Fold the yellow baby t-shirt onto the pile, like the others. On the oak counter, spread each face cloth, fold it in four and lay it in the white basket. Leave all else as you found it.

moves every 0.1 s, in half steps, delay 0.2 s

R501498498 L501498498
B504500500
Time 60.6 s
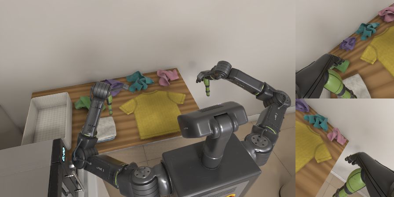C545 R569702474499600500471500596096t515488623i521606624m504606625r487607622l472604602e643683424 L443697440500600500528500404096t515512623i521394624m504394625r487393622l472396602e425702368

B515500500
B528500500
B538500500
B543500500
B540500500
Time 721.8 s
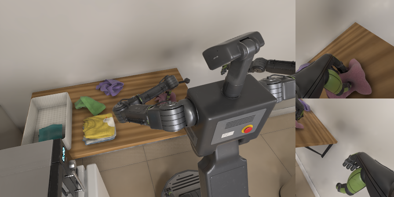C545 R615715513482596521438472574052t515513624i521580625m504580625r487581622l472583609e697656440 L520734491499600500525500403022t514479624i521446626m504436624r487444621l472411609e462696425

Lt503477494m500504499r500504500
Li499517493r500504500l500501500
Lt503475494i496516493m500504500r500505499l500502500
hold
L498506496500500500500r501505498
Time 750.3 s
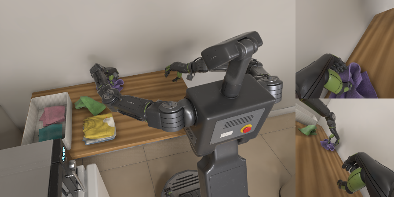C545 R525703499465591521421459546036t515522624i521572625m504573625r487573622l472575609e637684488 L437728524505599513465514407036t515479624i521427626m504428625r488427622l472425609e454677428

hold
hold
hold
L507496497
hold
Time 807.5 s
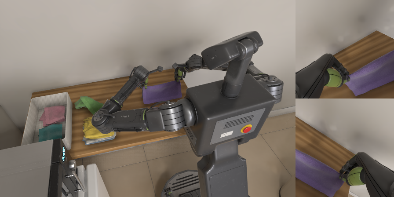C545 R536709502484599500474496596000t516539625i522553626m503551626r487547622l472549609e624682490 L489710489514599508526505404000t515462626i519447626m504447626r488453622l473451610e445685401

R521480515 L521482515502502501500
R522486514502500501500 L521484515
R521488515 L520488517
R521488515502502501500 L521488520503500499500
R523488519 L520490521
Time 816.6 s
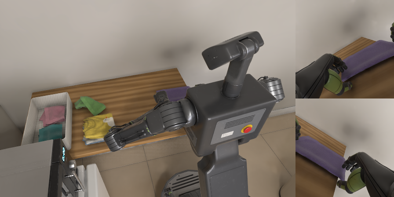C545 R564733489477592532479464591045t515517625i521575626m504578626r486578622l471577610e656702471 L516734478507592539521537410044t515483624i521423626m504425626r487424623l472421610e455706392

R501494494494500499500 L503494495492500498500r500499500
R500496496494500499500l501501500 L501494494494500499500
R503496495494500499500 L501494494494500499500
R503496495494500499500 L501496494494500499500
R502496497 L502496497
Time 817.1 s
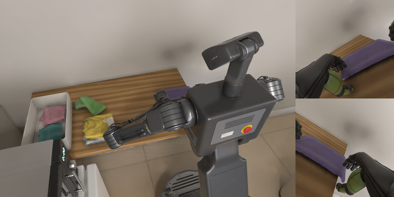C545 R565732487478594526479469593053t515513625i521580625m504580625r488581621l472582609e655701472 L517733476508594533522531407053t515487625i521420626m504419626r488419622l472417609e454705394

hold
L501498498
hold
R500494500498498499500 L501494498497502501500t500506500i500494500m500494500r500494500l500494500
R499478506495496497500e499478516 L501470503490510501500t500510500i500490500m500490500r500489500l501492500
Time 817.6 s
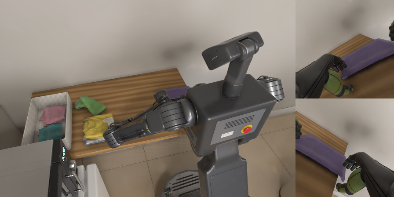C545 R565732487479595523478472594053t515513625i521580625m504580625r488581621l473583609e655701472 L517732475509595530522528406053t515487625i521420626m504419626r488419622l472417609e454704395

R500460512490494496500e500464523 L500446507485516502500
R501456517489492495500 L502450508482522503500
R502462515490490494500 L503464507483524504500l500498499
R506468513494492494500 L507472507488526504500
R512474512498492496500 L514478508491528504500
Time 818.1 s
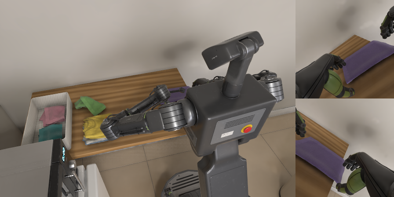C545 R565724490481597515472480594053t515513625i521580625m504580625r488581621l473583610e655695476 L517724477510598517508517402072t515497625i521410626m504410626r488409622l473409609e451698402

R518478513502492497500 L518484509491528504500
R526482516503492495500 L522486511491528506500l500501501
R533484518503492495500 L525488513491528506500
R538484519505492496500 L528490515492528505500l500500501
R541484518505492496500 L531490514492528505500l500499500
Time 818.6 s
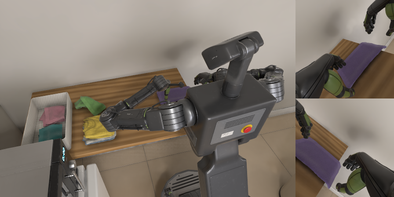C545 R570718494485598513464482592053t515513625i521580625m504580625r488581621l473583610e661688477 L521719479508600506481507402072t515497625i521410626m504410626r488409622l473408608e450692409

R544486520503492495500 L531490514492528505500
R546490521503492495500 L530492516492528505500
R546490521505492496500 L530496516491528504500
R545492518505492496500 L528496515491528506500
R543496514503494495500 L528498515493528507500
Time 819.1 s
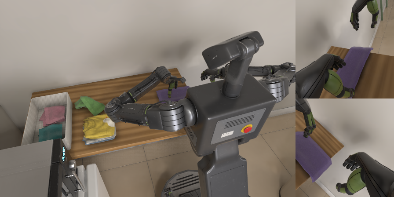C545 R581715500488598516456480588053t515513625i521580625m504580625r488581621l473583610e674679470 L529717484503600496455498410072t515497625i521410626m504410626r488409622l472407608e455689421

R541496513502494497500 L528498515492528509500
R539496512503492499500 L528498515494526510500
R539498512503492502500 L531498514495526511500
R539500512503492502500 L533500515493526512500
R539498512503492502500 L532498517493526512500
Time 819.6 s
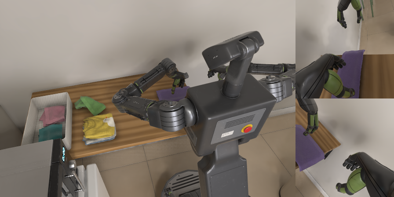C545 R592714504489598518450479584053t515513625i521580625m504580625r488581621l473583610e686670460 L536717488494599489436488424072t515497625i521410626m504410626r488409622l472407608e463686433

R539498512502492501500 L532500517494526510500
R539498512502492501500 L533500518494526510500
R538498511502492501500 L533502518495526511500
R540500511503492502500 L534502516495526511500
R540500511503492502500 L536502518493526512500
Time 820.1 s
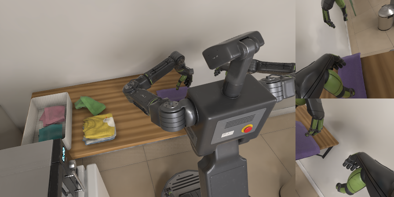C545 R604714509486597520444476579053t515513625i521580625m504580625r488581621l473583610e693662448 L546718494478597486420474446072t515497625i521410626m504410626r488409622l472407608e475682445

R539498510502492501500 L538504519493528512500
R536496510502494501500 L533504518494526510500
R522496506 L520502510497514505500
hold
R498498496
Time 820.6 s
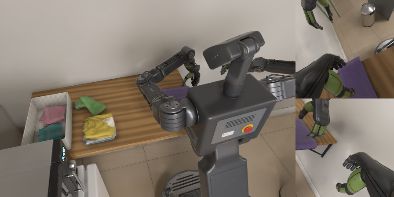C545 R615715513483596521439473574053t515513625i521580625m504580625r488581621l473583610e697656440 L556719499464593487413462469072t515497625i521410626m504410626r488409622l472407608e490678455

hold
R498498496
hold
L507502500500504504500
L518508504497506512500
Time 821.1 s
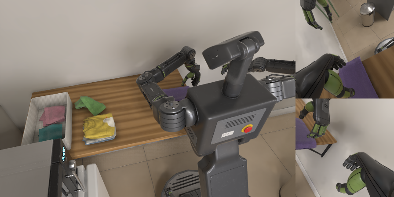C545 R615715513483596521439473574053t515513625i521580625m504580625r488581621l473583610e697655439 L556719499465593487413462469072t515497625i521410626m504410626r488409622l472407608e491678455

L528512508495508516500e553474521
L528514508495510516500e556472520
L522516506495510516500
L517518503497510517500
L512520500498508515500
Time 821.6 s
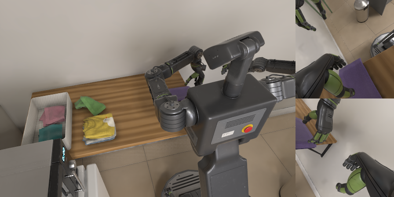C545 R616715513483596521439473575053t515513625i521580625m504580625r488581621l473583610e697655439 L561722501453587487416451476072t515497625i521410626m504410626r488409622l472407608e501673459

L509524501498504511500
L507528500498502508500
L506528499499502509500
L504528500498504511500
L503530499498504511500
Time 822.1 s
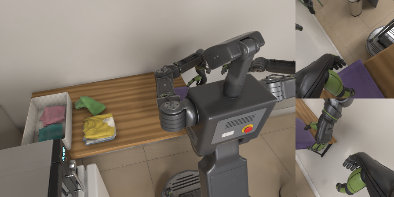C545 R615715513483596521439473574053t515513625i521580625m504580625r488581621l473583610e697655439 L564728502443581487421441482072t515497625i521410626m504410626r488409622l472407608e513674460

L500530496499502506500
L496530495
L490530496
L489526495
L485518493
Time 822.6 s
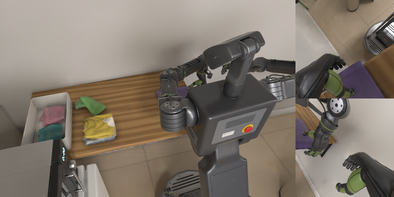C545 R615715513483596521439473574053t515513625i521580625m504580625r488581621l473583610e697655439 L564737503437576487425435485072t515497625i521410626m504410626r488409622l472407608e519677460

L481508493
L474502493
L467498492
L474498493
L487498494
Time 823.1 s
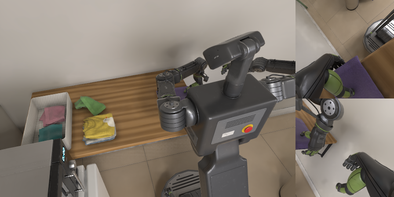C545 R615715513483596521439473574053t515513625i521580625m504580625r488581621l473583610e697655439 L559742502437576487425436485072t515497625i521410626m504410626r488409622l472407608e514680459

hold
hold
hold
L498490499
L497482498
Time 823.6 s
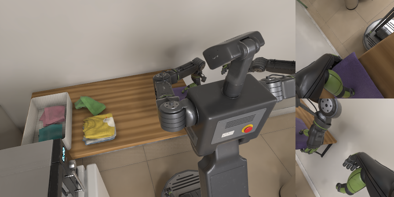C545 R615715513483596521439473574053t515513625i521580625m504580625r488581621l473583610e697655439 L557742501437576487425436485072t515497625i521410626m504410626r488409622l472407608e511680458

L498480496e501484506
L499480497
L499478497
L499480497
L498480499
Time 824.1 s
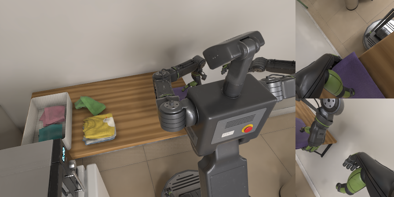C545 R615715513483596521439473574053t515513625i521580625m504580625r488581621l473583610e697655439 L556738501437576487425436484072t515497625i521410626m504410626r488409622l472407608e510678459

L498480499
L498480496
L496480495
L496482495
L495482497
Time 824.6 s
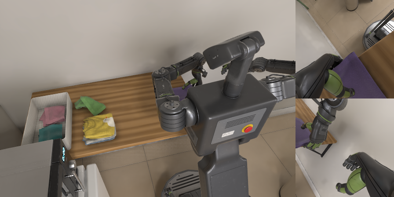C545 R615715513483596521439473574053t515513625i521580625m504580625r488581621l473583610e697655439 L556733501437576487425436485072t515497625i521410626m504410626r488409622l472407608e509675460

L495480497
L493480496
hold
hold
L499498497
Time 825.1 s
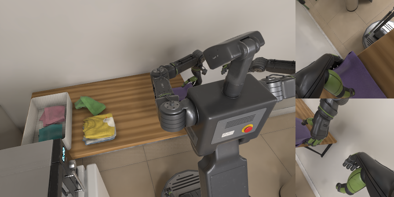C545 R615715513483596521439473574053t515513625i521580625m504580625r488581621l473583610e697655439 L555728501437576487425436484072t515497625i521410626m504410626r488409622l472407608e508673460

hold
hold
hold
L498498496
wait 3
L501500498t500496500i500504500m500505500r500505500l500508501
L504502498
L504502498t500496500i500504500m500505500r500505500l500507501
L504502498t500496500i500504500m500505500r500505500l500505500
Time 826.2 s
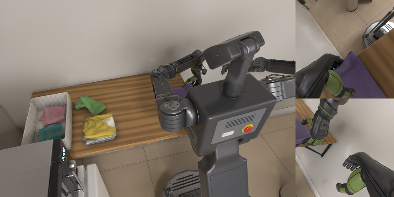C545 R615715513483596521439473574053t515513625i521580625m504580625r488581621l473583610e697655439 L555728501437576487425436485071t515496625i521411626m504411626r488410622l473410609e508673460

L506502499t500496500i500504500m500505500r500505500l500505500
L506502499t500496500i500505500m500506500r500505500l500504500
L503502499t500496500i500505500m500506500r500505500l500505500
L503502499t500496500i500505500m500506500r500505500l500505500
L504500498t500496500i500505500m500506500r500505500l500504500
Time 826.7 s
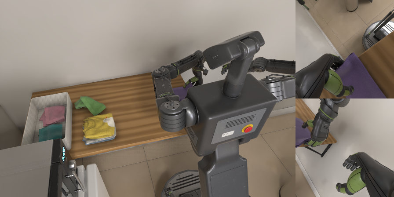C545 R615715513483596521439473574053t515513625i521580625m504580625r488581621l473583610e697655439 L557730501437576487425435485056t515490625i521418626m504419626r488418622l472420609e510674460

L504500498t500496500i500505500m500506500r500505500l500505500
L504502498t500496500i500505500m500506500r500505500l500505500
L504502498t500495500i500506500m500506500r500505500l500505500
L504502498t500495500i500506500m500506500r500505500l500505500
L504502498t500495500i500506500m500506500r500505500l500505500
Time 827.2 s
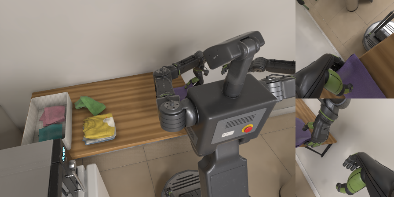C545 R615715513483596521439473574053t515513625i521580625m504580625r488581621l473583610e697655439 L558731501437576487425435485042t515484625i521426626m504429626r488426622l472428609e511674460

L506502499t500495500i500506500m500506500r500505500l500505500
L506502499t500495500i500506500m500506500r500505500l500505500
L504502498t500494500i500506500m500506500r500505500l500505500
L504502498t500494500i500506500m500507500r500505500l500505500
L504502498t500494500i500506500m500507500r500505500l500506500
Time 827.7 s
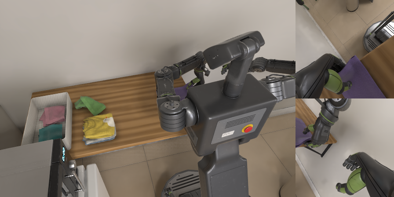C545 R615715513483596521439473574053t515513625i521580625m504580625r488581621l473583610e697655439 L560732502437576487425435485025t515477625i521435626m504439626r488434622l472436609e513675460

L503502499t500494500i500506500m500507499r500505500l500506500
L503502499t500494500i500507500m500507499r500505500l501506500
L504502498t500494500i500507500m500506500r500505500l501506500
L504502498t500493500i500507499m500505500r500506500l500506500
Lt500492499i500508498r500506500
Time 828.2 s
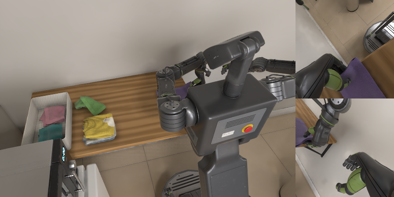C545 R615715513483596521439473574053t515513625i521580625m504580625r488581621l473583610e697655439 L561733502437576487425436484006t515468625i521444626m504449626r488442622l472445609e515675460

Lt501491498i500506498m501504498r500508500
Lt502483495i499509497m501507497
Lt502475491i498512495m501509495
L499496497t503473490i498513495
hold
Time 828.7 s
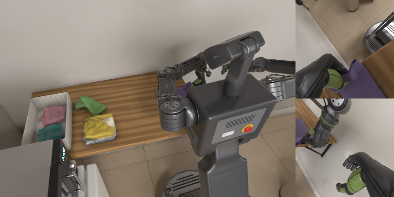C545 R615715513483596521439473574053t515513625i521580625m504580625r488581621l473583610e697655439 L562733502437576487425435485003t515468626i522450626m504450627r487451622l472451609e516675460

hold
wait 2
L490484496501500494500
L483472497503500488500
L479468496504500486500
L477470495504500486500e455480501
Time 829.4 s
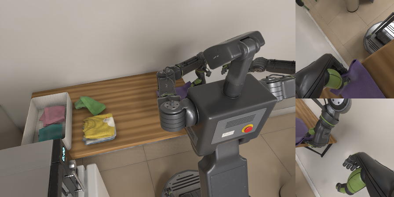C545 R615715513483596521439473574053t515513625i521580625m504580625r488581621l473583610e697655439 L562732502438578487424437484002t514467626i520450626m503450627r488453622l472451609e514675460

L477470495504500486500e453472500
L478470494502500485500e454482495
L478470494503500483500
L475472494504500482500
L475472494503500480500
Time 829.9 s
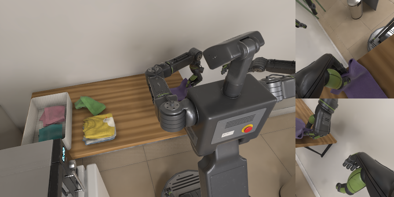C545 R615715513483596521439473574053t515513625i521580625m504580625r488581621l473583610e697655439 L557725502449586490416448483002t514466625i520449626m503450627r488453622l472451609e500671459

L475474492503500480500
L473476490504498482500
L472480492504500482500
L469482493504500479500
L467484492505500477500e453526469
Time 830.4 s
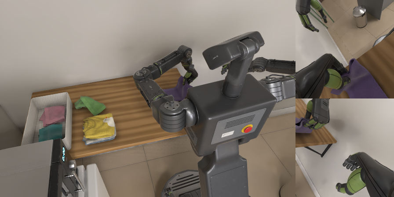C545 R615715513483596521439473574053t515513625i521580625m504580625r488581621l473583610e697656439 L551718500466594493408465481001t514466625i520449626m503450627r488453622l472451609e486672455

L466486491506500475500
L464488490504500474500
L463490491504500474500
L463494491505500477500
L464496490505500477500
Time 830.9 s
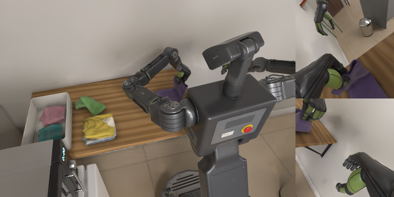C545 R615715513483596521439473574053t515513625i521580625m504580625r488581621l473583610e697656439 L543714499487599498403487480001t514466625i520449626m503450627r488453622l472451609e473678446

L466500491505500477500
L465504492504500479500
L465506492504500479500
L464506490504500479500
L466508491505500480500
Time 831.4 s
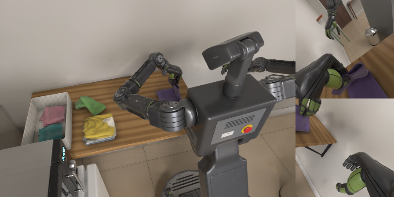C545 R615715513483596521439473574053t515513625i521580625m504580625r488581621l473583610e697656439 L534714498509600502402510480001t514466625i520449626m503450627r488453622l472451609e463685435

L467510492505500480500
L467512492504500482500
L470514491503500483500
L472518492503500483500
L472520492503500483500
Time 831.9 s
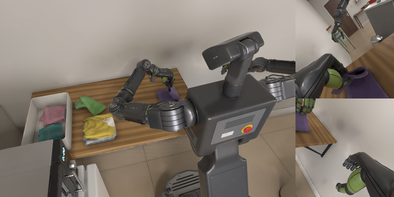C545 R615715513483596521439473574053t515513625i521580625m504580625r488581621l473583610e697656439 L526717496528596506406529481001t514466625i520449626m503450627r488453622l472451609e458692424

L474522493502500485500
L476522493503500488500
L478524494502500489500
L480524495501500491500
L483524494502500492500
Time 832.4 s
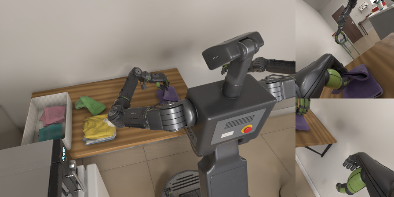C545 R615715513483596521439473574053t515513625i521580625m504580625r488581621l473583610e697656439 L520722495541591509411542482001t514465625i521449626m503449627r488453622l472451609e457697417

L490514496
hold
L499498497
hold
hold
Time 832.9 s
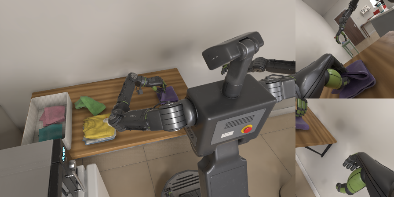C545 R615715513483596521439473574053t515513625i521580625m504580625r488581621l473583610e697656439 L516728494547588510414548482001t514465625i521449626m503449627r488453622l472451609e458700415

hold
L502502497
L504506498
L506508499
L504508498e501498503
L504510498
L502508497
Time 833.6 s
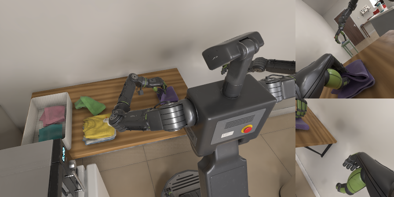C545 R615715513483596521439473574053t515513625i521580625m504580625r488581621l473583610e697656439 L516729494547588510414548482001t514465625i521449626m503449627r488453622l472451609e459701415

L503510495
L502510497
hold
hold
hold
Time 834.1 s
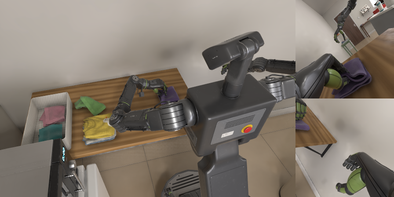C545 R615715513483596521439473574053t515513625i521580625m504580625r488581621l473583610e697655439 L517732494547588510414548482001t514465625i521449626m503449627r488453622l472451609e459701415

L495498497499500502500t503479493i500511496m501507496r500497500l500498500
L490496496500500504500t502494497i501497500m500493499r499489501l498489501
L489494495500500504500t501511499i500483501m501483498r499479501l499477501
L489494495500500504500t500517499i499476500m501477498r500478500l501479500
L489494495499500506500t500518500i499478499m501481499r501486499l501486499
L489494495499500506500t500510500i500488498r501491499l501491499
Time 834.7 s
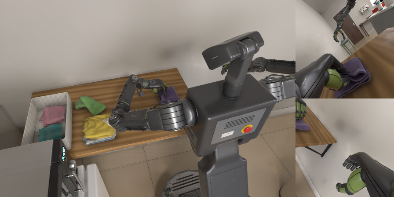C545 R615715513483596521439473574053t515513625i521580625m504580625r488581621l473583610e697655439 L516732494545589510413546482008t515466624i522444627m503442626r487442623l470439611e458701415

L489496495499500506500t500503500m500497500r500494499l501494499
L489496495499500506500i500500499
L489494495500500504500
L489494495500500504500
L490492496499500506500
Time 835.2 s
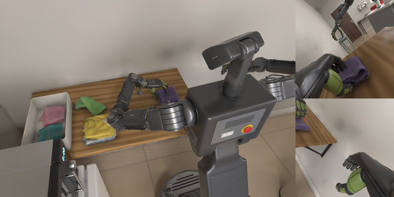C545 R615715513483596521439473574053t515513625i521580625m504580625r488581621l473583610e697655439 L513731493540591508411541481045t515483624i521423625m504423625r487424622l472422609e457698415

L490492496499500506500
L489494495499500506500
L491494495499500506500
L495494497
hold
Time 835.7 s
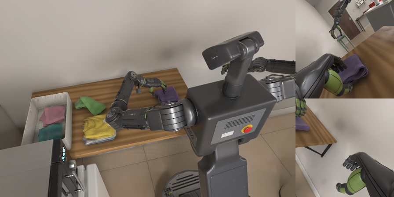C545 R615715513483596521439473574053t515513625i521580625m504580625r488581621l473583610e697655439 L510730492534594507408535481044t515483624i521424625m504424625r487423621l473422609e455696415

hold
hold
L498478496499490506500t500512500i500488500m500488500r500488500l500488500
L499460494496482514500t500517500i500482500m500482500r500483500l500485499
L499458494496478518500t500515500i500485500m500485500r500485500
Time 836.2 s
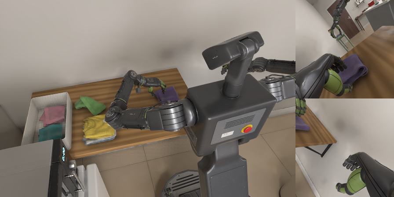C545 R615715513483596521439473574053t515513625i521580625m504580625r488581621l473583610e697655439 L509729492532594507408533480045t515483624i521423625m504423625r487423621l473421609e455696415

L499466497497476517500l500495498
L501474498495474511500l500497499
L504482498496474507500e486480492
L506486499497472505500
L507488500497472505500
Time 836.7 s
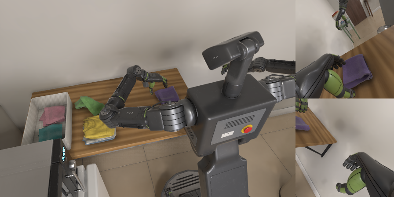C545 R615715513483596521439473574053t515513625i521580625m504580625r488581621l473583610e697655439 L509720492517598508411519458079t515500624i521406625m504406625r487406622l473406608e450689412

L510490499495472504500
L512490500495470504500
L513490501497470505500
L513492501497472505500
L514494499497472505500
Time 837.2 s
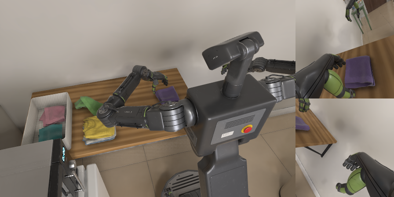C545 R615715513483596521439473574053t515513625i521580625m504580625r488581621l473583610e697656439 L511718492511599508424513437079t515500624i521406625m504406625r487406622l472405607e448686411

L513494498497472505500
L512494500495472504500
L509496501496470502500
L509498501498470503500
L510500499497472501500
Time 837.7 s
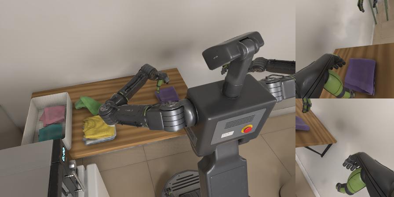C545 R615715513483596521439473574053t515513625i521580625m504580625r488581621l473583610e697656439 L515717493504600506445507417079t515500624i521406625m504406625r487406622l472405607e449685414

L510498499497472501500
L508498498497472501500
L507498500497470501500
L507500500497470501500
L507500500497472501500
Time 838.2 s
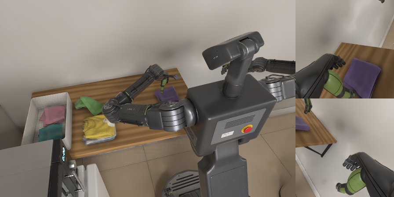C545 R615715513483596521439473574053t515513625i521580625m504580625r488581621l473583610e697656439 L517717494501600504470504405079t515500624i521406625m504406625r487406622l472405607e452687418

L508500498497472501500
L510502499499472502500
L507502500499472502500e521502527
L507502500497472501500
L507502500497474501500
